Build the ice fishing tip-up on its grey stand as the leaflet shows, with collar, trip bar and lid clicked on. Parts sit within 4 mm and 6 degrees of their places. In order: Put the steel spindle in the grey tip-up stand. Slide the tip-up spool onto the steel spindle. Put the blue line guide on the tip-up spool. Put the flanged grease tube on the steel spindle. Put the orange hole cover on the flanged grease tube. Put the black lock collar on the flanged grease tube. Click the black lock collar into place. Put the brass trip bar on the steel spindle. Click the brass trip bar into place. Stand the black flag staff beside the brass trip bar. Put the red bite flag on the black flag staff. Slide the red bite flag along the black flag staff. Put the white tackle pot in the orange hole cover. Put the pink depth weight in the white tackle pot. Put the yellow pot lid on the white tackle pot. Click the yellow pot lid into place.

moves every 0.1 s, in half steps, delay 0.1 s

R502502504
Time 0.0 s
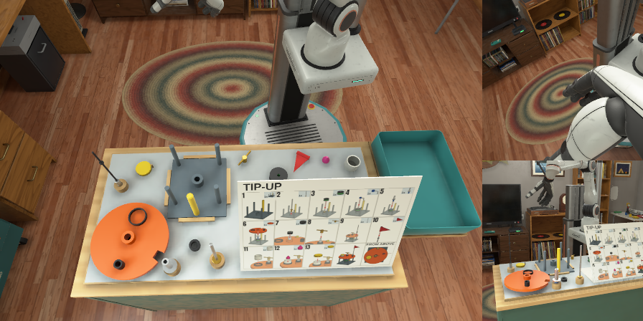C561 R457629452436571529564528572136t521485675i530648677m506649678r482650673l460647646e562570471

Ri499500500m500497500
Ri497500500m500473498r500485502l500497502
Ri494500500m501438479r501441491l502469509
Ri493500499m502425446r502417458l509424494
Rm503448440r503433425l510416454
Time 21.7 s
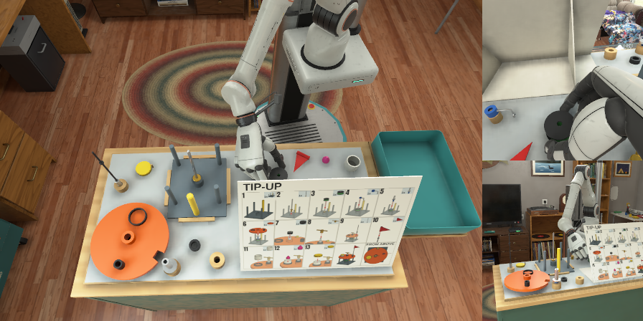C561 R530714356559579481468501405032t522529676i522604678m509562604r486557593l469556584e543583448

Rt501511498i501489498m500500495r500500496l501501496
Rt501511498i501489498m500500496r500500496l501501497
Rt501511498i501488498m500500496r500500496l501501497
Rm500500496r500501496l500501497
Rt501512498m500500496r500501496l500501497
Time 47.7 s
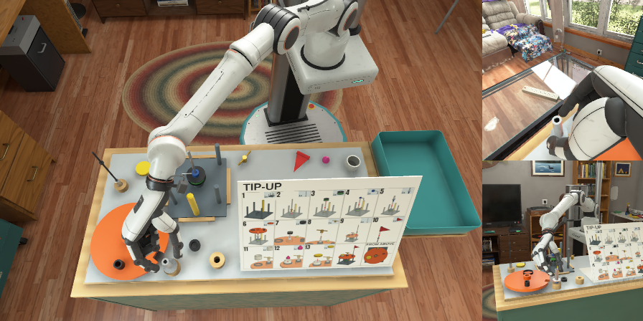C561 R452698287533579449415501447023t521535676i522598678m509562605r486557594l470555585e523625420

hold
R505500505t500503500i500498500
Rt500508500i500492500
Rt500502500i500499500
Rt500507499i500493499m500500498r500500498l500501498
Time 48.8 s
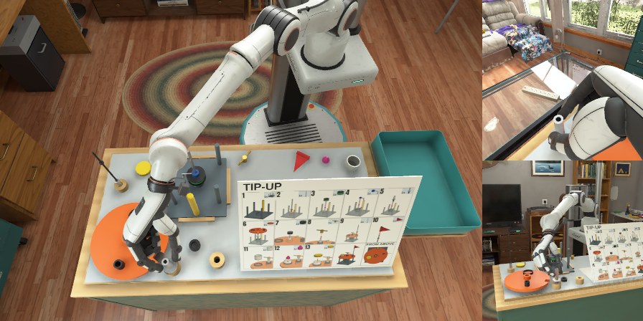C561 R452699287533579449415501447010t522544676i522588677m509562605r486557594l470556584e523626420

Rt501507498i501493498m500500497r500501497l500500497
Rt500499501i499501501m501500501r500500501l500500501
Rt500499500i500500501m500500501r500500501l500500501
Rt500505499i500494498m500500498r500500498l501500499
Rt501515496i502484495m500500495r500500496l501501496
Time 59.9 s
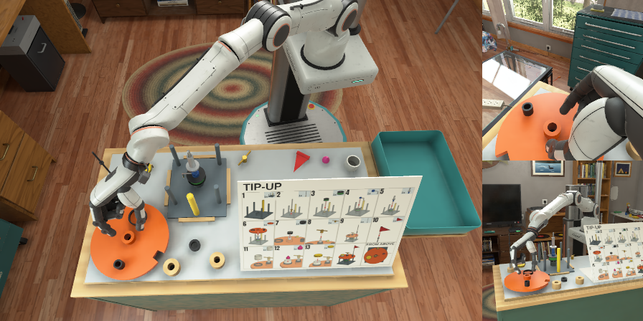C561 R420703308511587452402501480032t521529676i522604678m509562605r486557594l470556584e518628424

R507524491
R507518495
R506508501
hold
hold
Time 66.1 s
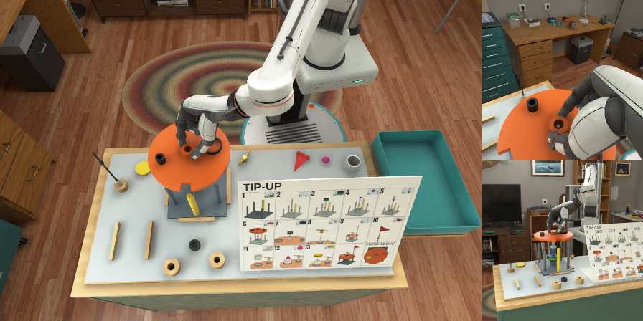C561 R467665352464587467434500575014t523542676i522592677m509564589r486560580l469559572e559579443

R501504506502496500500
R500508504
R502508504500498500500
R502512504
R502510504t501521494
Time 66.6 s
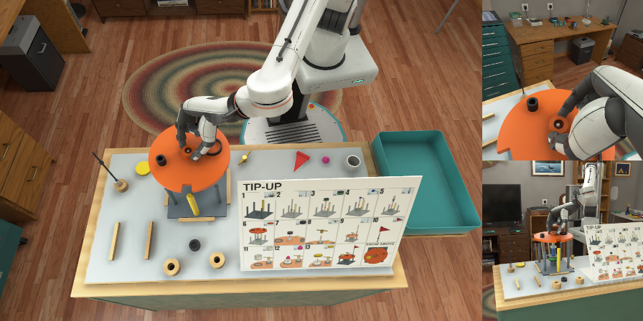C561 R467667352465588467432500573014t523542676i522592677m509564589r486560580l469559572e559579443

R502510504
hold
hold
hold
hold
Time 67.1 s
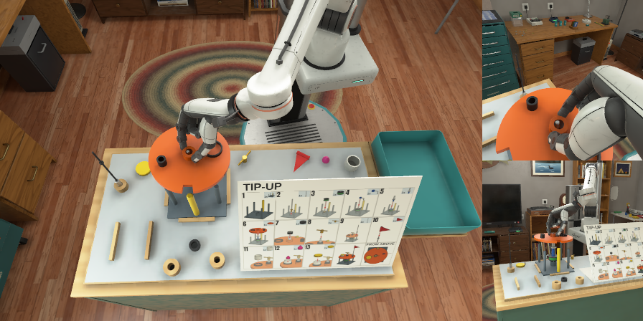C561 R467668352465588467432500573014t522542676i522592677m509564589r486560580l469559572e559580443

hold
hold
hold
hold
R500502504
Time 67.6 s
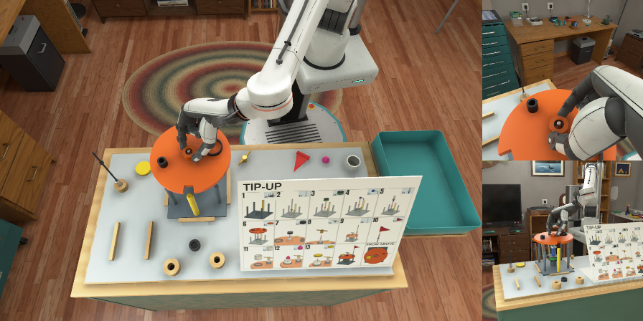C561 R467668352465588467432500573014t522542676i522592677m509564589r486560580l469559572e559580443

R500514504
R502530504
R502542504
R502544504
R503534506
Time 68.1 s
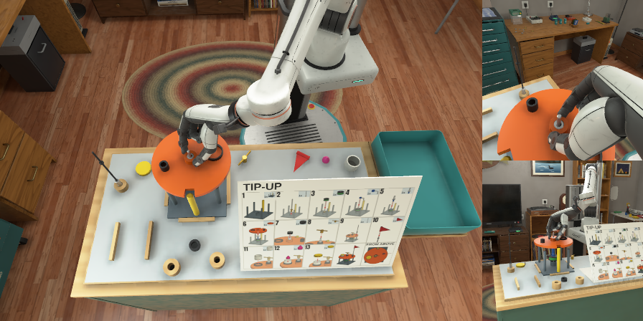C561 R467677352465588467432500573014t522542676i522592677m509564589r486560580l469559572e557581441

R502520504
R500510504
hold
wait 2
R502500504t501510497i501489497
Rt501500500i500499500
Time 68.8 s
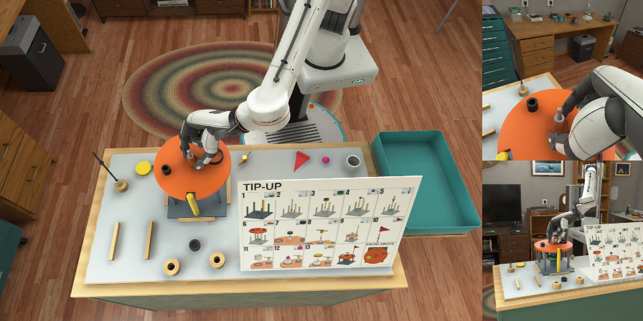C561 R467680352465588467432500573015t522542676i522593677m509564589r486560580l469559572e557582440

Rt500499500i500501500
Rt500499500i500502500
Rt500499500i500502500
Rt500498500i500502500
Rt500492500i500506500m500498506r500499502l501498504
Rt499492500m500497510r500497509l500498504
Ri499503500m500498511l501498508
Ri499501500m500500509r500499504l501498506
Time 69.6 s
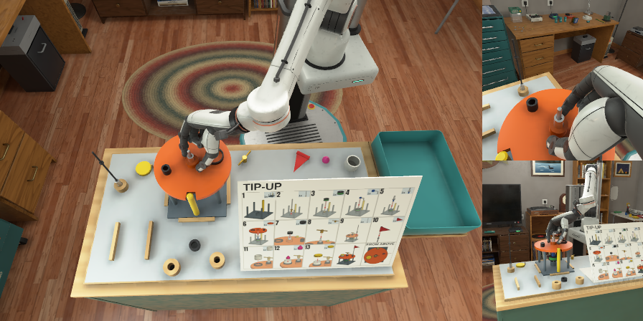C561 R467680352465588467432500573026t522533676i522600678m509562595r486559583l469557575e557582440

Rr500500503l500500504
Rm500500503r500500503l500500503
hold
Rm499500501r500500503l501500502
Rr500500503l501499502
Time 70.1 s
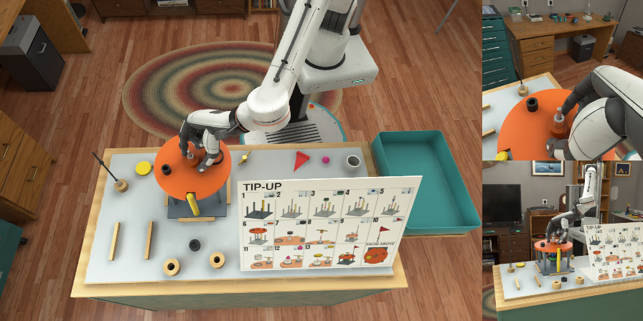C561 R467680352465588467432500573028t522531676i521601678m509561604r486558591l469556583e557582440

R503488506t500498501i500502501m500501501
R507464509
R512442513500498500500t500502500i500498500
R513432511500496500500t500502500i500498500
R508440503502490500500t500501500
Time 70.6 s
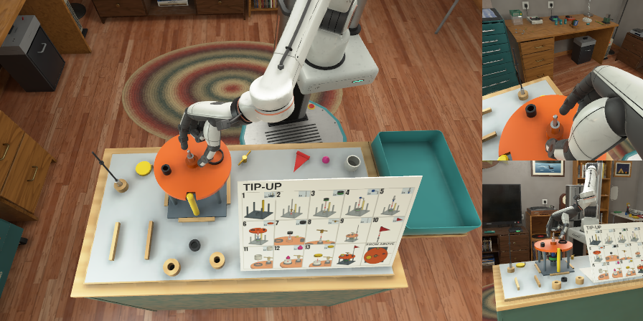C561 R469669354465588467431500572029t522531677i522602678m509562605r486557594l470555585e560578445

R503458492504482500500
R498474480504474502500
R495482472504468502500
R495488470504464502500
R495492470504462502500
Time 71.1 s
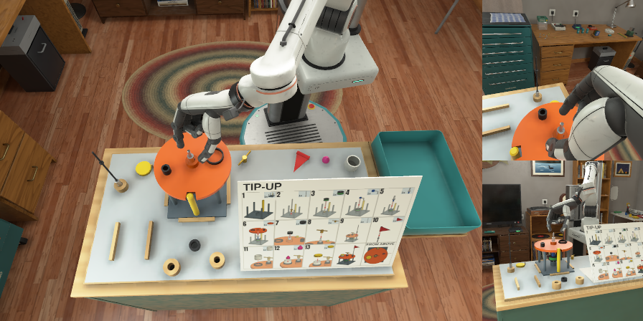C561 R469662348472589464417497555029t522531677i521602678m509562605r486557594l470555585e561576448

R495496470504462502500
R493498471504462500500
R492498469504462500500
R495498470504462502500
R495498470502464502500
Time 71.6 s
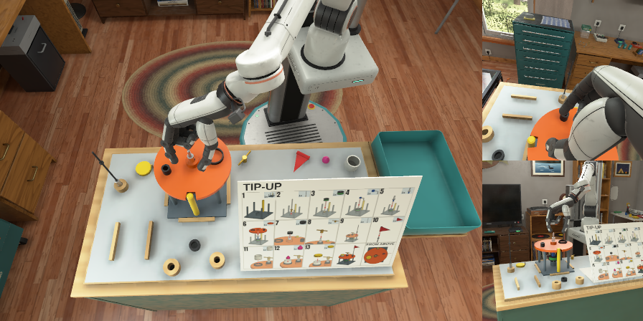C561 R468661339486591461403495523029t522531677i522602678m509562605r486557594l470555585e560576450

R495500472502466502500
R495500476502470500500
R495500478502472500500
R496498480502476502500
R496500480502476502500
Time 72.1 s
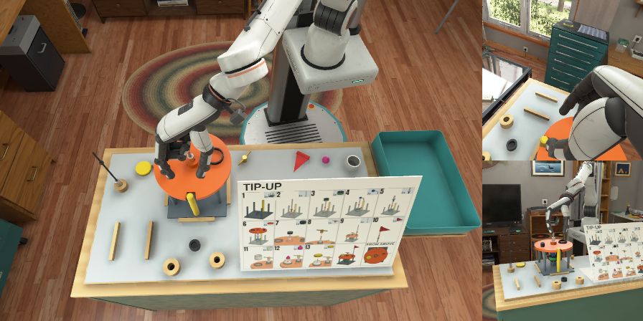C561 R467661331497593463400494493029t522531677i522602678m509562605r486557594l470555585e556577449

R498500482500478500500
R496500484500480500500
R496500486502482500500
R498502486502482500500
R498500486500482500500
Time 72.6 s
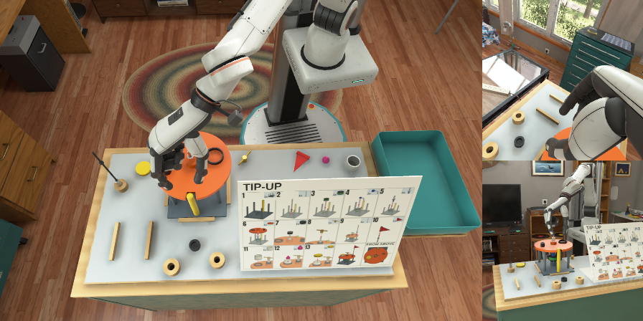C561 R466661326504594465404495473029t522531677i522602678m509562605r486557594l470555585e553579447

R499498488502482500500
R499500488502482500500
R498500486500482500500
R498502486500484502500
R498502486502482502500
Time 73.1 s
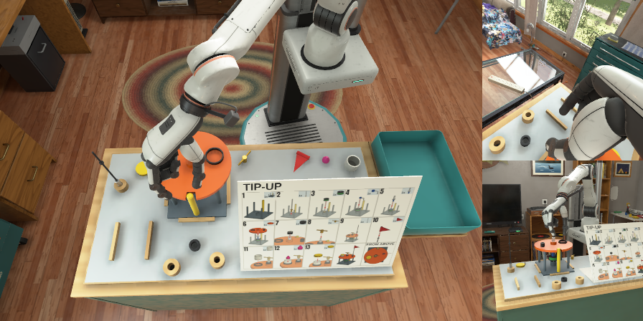C561 R465661321510594469410495457029t522531677i522602678m509562605r486557594l470555585e549582444

R498502486502482500500
R496504486502480500500
R496506486502480500500
R498506484500480500500
R500508482500478500500
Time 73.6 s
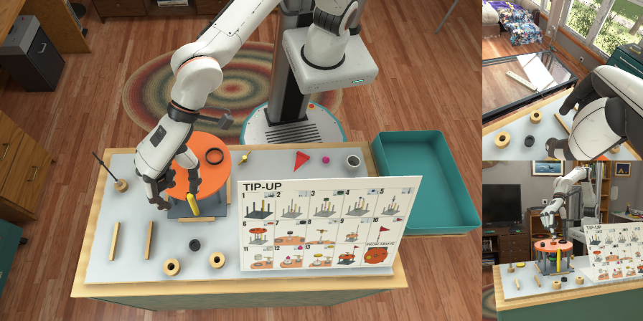C561 R465662315515595474420497440029t522531677i522602678m509562605r486557594l470555585e542588439

R500510482502478500500
R498518480502476500500
R498526480502474502500
R498542480502474502500
R498560480502476500500
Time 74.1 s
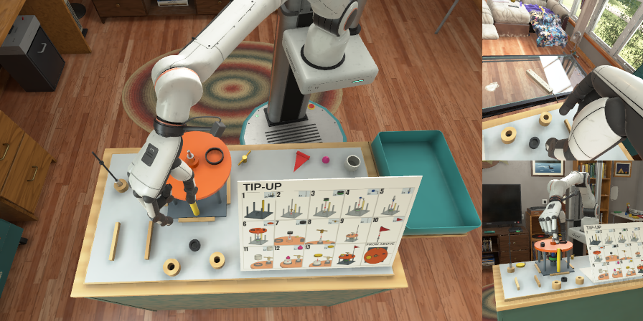C561 R464669309520596482437498422029t522531677i522602678m509562605r486557594l470555585e535598432

R498582482502480500500
R500598486502482500500
R503606490500486500500
R503608492500490500500
R505596493500492500500
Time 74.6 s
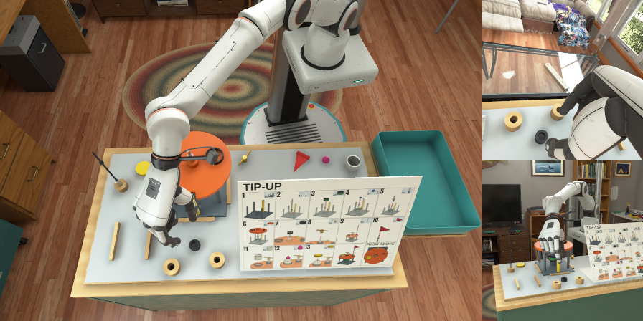C561 R464694305523597488451501413029t522531677i522602678m509562605r486557594l470555585e527614424

R510574497
R510544501
R506518503
R502504504498500500500
hold
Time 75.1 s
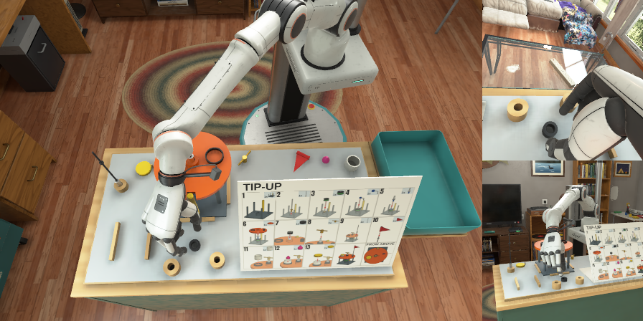C561 R465705303523597489452501412029t522531677i522602678m509562605r486557594l470555585e526618422

hold
R508518501
R512538497
R514546496
R510534499
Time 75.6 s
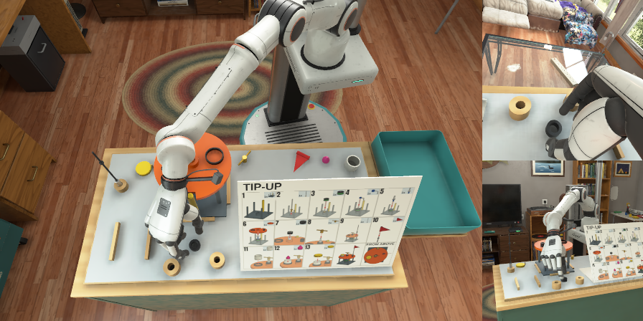C561 R466711302523597489453501412029t522531677i522602678m509562605r486557594l470555585e526620421

R506516501
hold
R503500506
Rt500503500i500496500
Rt500505500i500493500
Rt500505500
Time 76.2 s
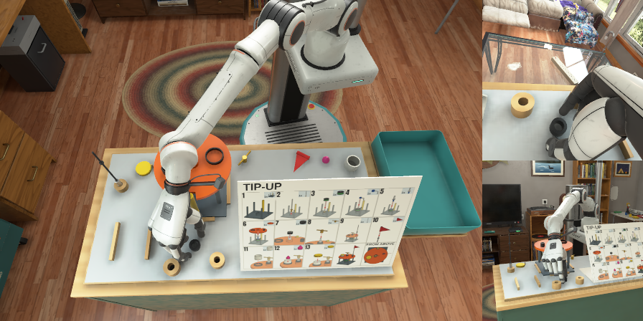C561 R467714302523597488452501412027t522533677i522600679m509562605r486557594l470555585e526621420

Rt500502499i500497499
Rt500506499i500494499m500500498r500500498l500501498
Rt500508498i501491498m500499495r500500496l501500496
Rt500508499r500500496l501501496
Rt499496501i499503501m500500503r500500502l500500502
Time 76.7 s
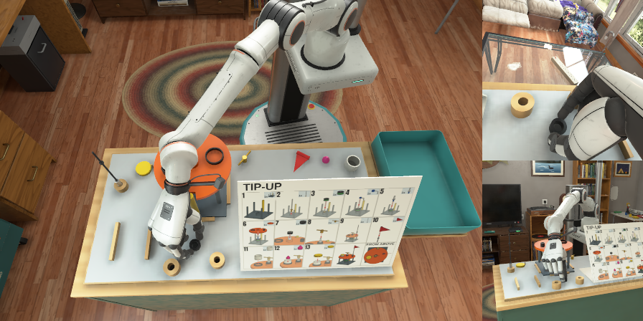C561 R467714302523597488452501412013t522541675i522590677m509561602r486557591l470556582e526621420

Rt500499500i499500500m500501503r500500503l500500502
Rt500504499i500495499m500501498r500501498l500500499
Rt501508499i501492498m500500495r500500496l501501496
Rm500500495r500500496
Rt500506499m500500496r500500496l501501497
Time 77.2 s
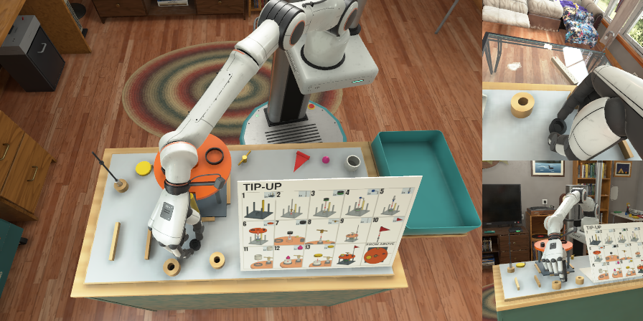C561 R467714302523597488452501412013t522541676i522589677m509562600r486558589l470556580e526621420

Rt500507499i501493499m500500496r500501496l500501497
Rm500500496r500501496l500501497
R503496506m500500496r499501496l500501497
R503476506t500508498i500492498m500500496r499501496l500501497
R503452508m500501496r499501496l500501497
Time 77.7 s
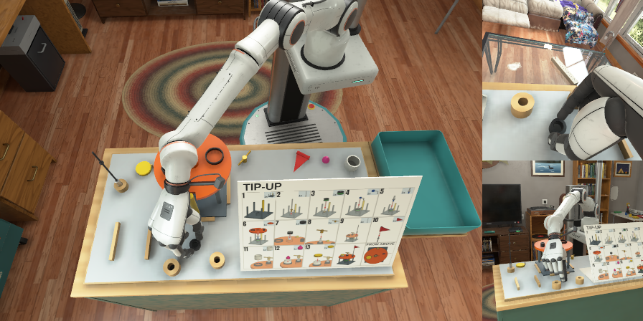C561 R467712302523597488452501412013t522541676i522589678m510562593r486559582l469558575e526621420

R504434514500506500500
R502430520500510500500i501492498m499501498r500502498l500501498
R501426530500514500500
R501424540500520500500
R501420544500522500500
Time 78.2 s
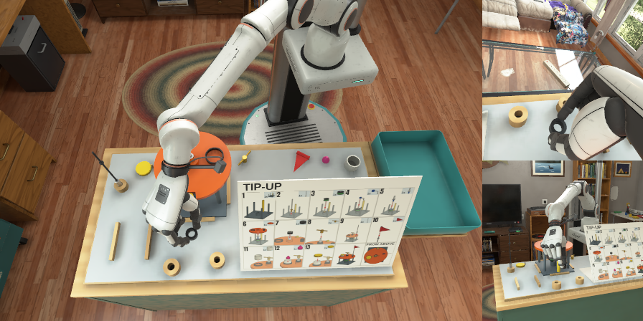C561 R466695306522596486444500417013t521542676i522589678m509564589r486561579l469560572e530610425

R503420544502524500500
R501424544502524500500
R501432544502522500500
R501438544502522500500
R503440542502522500500
